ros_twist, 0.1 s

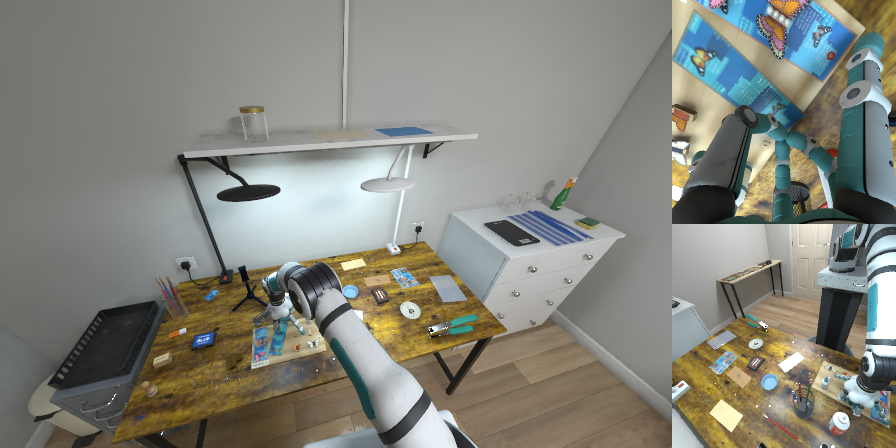R 644 297 32, 0 0 -100, 94 -35 0, 1, tips 0 -7 132, 105 -34 137, 7 7 133, -7 7 133, -106 -34 135. Base. Camera 31 173 943, 82 -15 -56, -18 -98 0

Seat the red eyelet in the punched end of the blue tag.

twist: {linear: {x: 0.002, y: 0.005, z: -0.002}, angular: {x: 0.00, y: 0.00, z: 0.00}}
gripper: {position: 0.000}
thumb: {thumb_x: 0.000, thumb_y: 0.000, thumb_z: 0.000}
index: {index_x: 0.000, index_y: 0.000, index_z: 0.000}
middle: {middle_x: 0.000, middle_y: 0.000, middle_z: 0.000}
ring: {ring_x: 0.000, ring_y: 0.000, ring_z: 0.000}
little: {little_x: 0.000, little_y: 0.000, little_z: 0.000}
cmd_vel: {linear: {x: 0.000, y: 0.000}, angular: {z: 0.00}}
